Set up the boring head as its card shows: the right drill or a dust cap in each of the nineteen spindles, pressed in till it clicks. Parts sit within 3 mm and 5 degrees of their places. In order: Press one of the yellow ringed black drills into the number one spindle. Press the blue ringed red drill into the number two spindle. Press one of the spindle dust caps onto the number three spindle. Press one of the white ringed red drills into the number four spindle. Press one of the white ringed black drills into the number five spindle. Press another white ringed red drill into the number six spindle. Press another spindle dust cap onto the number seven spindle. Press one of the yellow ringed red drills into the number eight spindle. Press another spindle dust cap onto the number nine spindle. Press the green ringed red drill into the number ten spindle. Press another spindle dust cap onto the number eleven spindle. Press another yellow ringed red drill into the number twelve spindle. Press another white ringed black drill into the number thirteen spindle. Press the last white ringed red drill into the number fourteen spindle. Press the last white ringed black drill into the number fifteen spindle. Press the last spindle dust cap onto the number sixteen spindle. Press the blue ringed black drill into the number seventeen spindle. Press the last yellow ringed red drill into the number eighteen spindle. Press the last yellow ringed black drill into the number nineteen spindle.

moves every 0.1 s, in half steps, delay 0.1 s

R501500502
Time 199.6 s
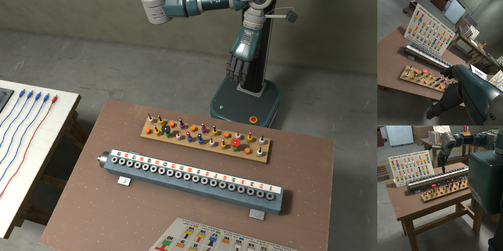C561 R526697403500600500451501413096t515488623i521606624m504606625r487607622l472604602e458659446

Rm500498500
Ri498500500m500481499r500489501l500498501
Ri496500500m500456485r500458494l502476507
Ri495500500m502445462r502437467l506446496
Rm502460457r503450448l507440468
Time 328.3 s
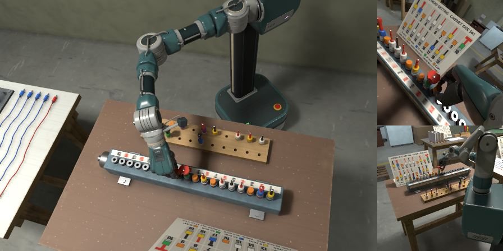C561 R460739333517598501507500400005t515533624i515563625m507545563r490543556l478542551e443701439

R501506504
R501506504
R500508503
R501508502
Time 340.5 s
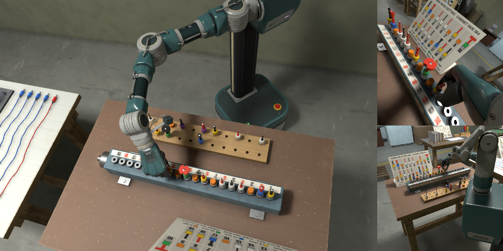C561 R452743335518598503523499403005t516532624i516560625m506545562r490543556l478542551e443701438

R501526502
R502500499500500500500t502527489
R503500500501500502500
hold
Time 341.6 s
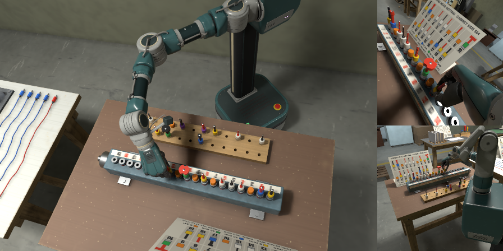C561 R452743335517598504524499403006t515532624i516560625m506545562r490543556l478542551e443701438

hold
hold
Rt501515495i502487495
R503494503t501500500i500499500
R503492503t500499500i500501500
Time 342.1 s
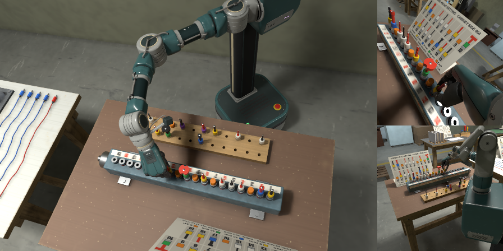C561 R452742335517598504524500403006t515531624i516560625m506545562r490543556l478542551e443701438

Rt500499500i500501500
R501494504t500499500i500501500
R501492504t500498500i500502500
R500468503t500496500i500505500m500499504r500498503l500499503
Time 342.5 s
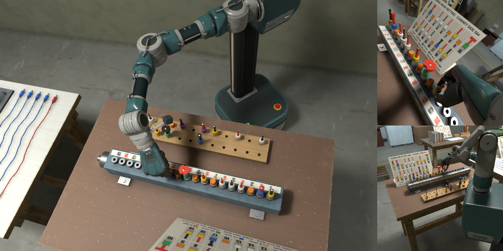C561 R452741335517598504524500403010t515529624i515563625m506545562r490543556l478542551e443701438

R504440505i500505500r500499503
R518418508t500498500m500499508r500498506l501498506
R534412515m500500504r500500504l501499503
R565440526m500500503r500500502l500500503
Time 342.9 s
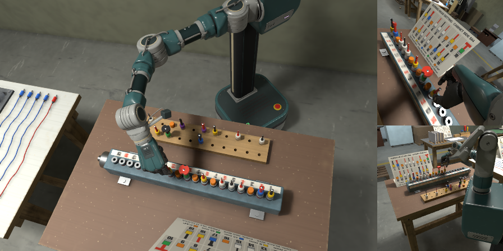C561 R454730336518598504524500403016t515525624i515568625m506543567r490541560l478540554e444701437

R591478534m500500502r500500502l500500502
R604506540
R605520541500500500500m500500502r500500502
R604526540m500500502r500500502l501500501e492502521
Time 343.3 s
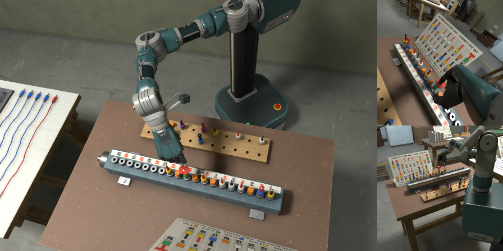C561 R471723343517598504524500403016t515525624i515568626m506543571r490541563l478540558e442700441

R605526538m500500502e497504508
R605526538500500500500m500500502
R606526540r500499501l500499501
R606526540
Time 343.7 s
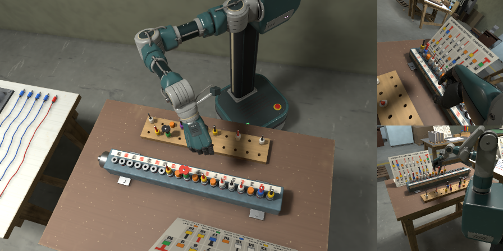C561 R493729351516599504524500403016t515525624i515568626m506543573r490541565l479540559e441700444

R605526538
R605526538
R604526540499500498500
R604530540
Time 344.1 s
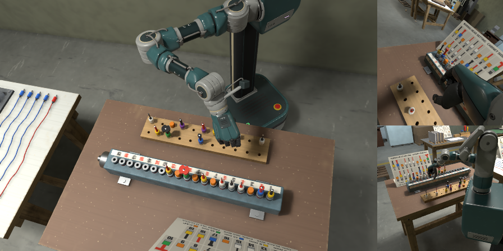C561 R515735360516599504524500403016t515525624i515568626m506543574r490540566l478539560e443700440

R600532538
R580534531
R555534521
R527522513
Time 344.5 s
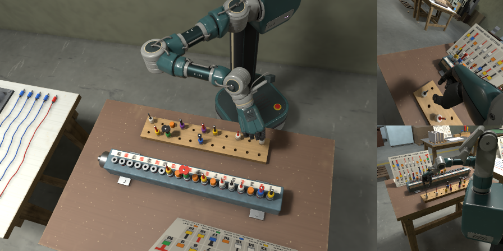C561 R535742367517599504524500403016t515525624i515568626m506543574r490540566l478539560e448701429

hold
hold
R501498502
R501502502
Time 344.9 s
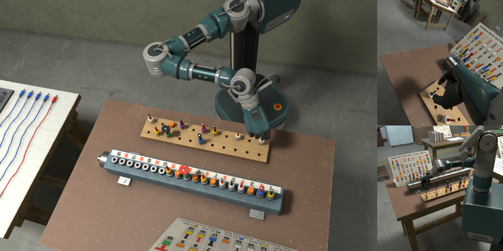C561 R538745369517598504524500403016t515525624i515568626m506543574r490540566l478539560e449702427

R501516502
R498536501
R498554501
R500564503
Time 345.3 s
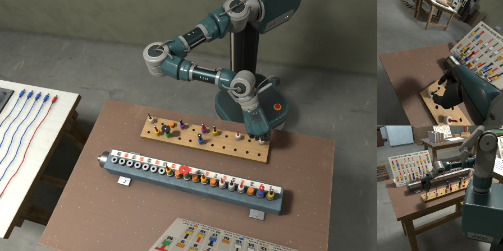C561 R538751368517598504524500403016t515525624i515568626m506543574r490540566l478539560e449702427

R500556503
R500540503
R501520502
R503506503
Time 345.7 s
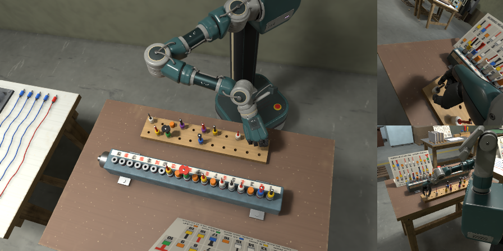C561 R538762369517598504524500403016t515525624i515568626m506543574r490540566l478539560e450703427

hold
R500498503
Rt500503500i500497500
Rt500505500i500495500
R500500503t500505500i500495500
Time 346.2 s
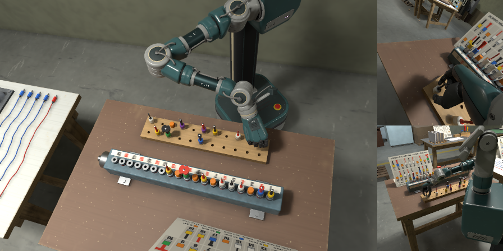C561 R538762368517598504524500403015t515526624i515568626m506543574r490540566l478539560e449703427

Rt500505500i500495500
R501502504t500504500i500494500
Rt500499500i500496500
Rt501510497i502489496m500501499r500500499l501500499
